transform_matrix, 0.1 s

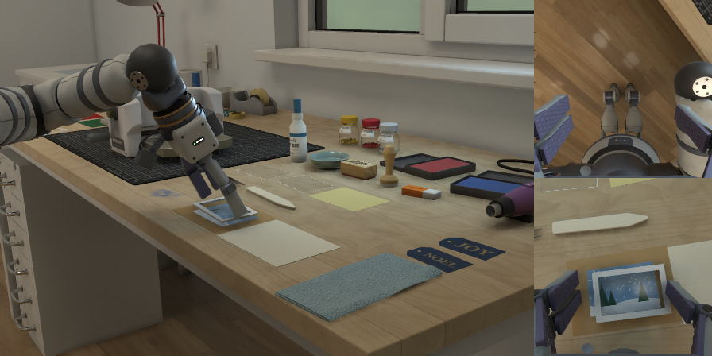R 333 -489 26, 30 -32 -90, -80 -60 -6, 104. L 344 -10 276, 0 0 -100, 0 -100 0, 120. Camera -611 -758 324, 94 20 -26, 20 -98 -4
right matrix: 0.519 -0.798 0.304 0.333 -0.734 -0.599 -0.320 -0.489 0.438 -0.057 -0.897 0.026; gripper: 0.104
left matrix: 1.000 0.001 0.000 0.344 0.001 -1.000 0.000 -0.010 0.000 0.000 -1.000 0.276; gripper: 0.120

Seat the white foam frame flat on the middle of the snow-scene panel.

right matrix: 0.519 -0.799 0.304 0.333 -0.734 -0.599 -0.320 -0.489 0.438 -0.057 -0.897 0.035
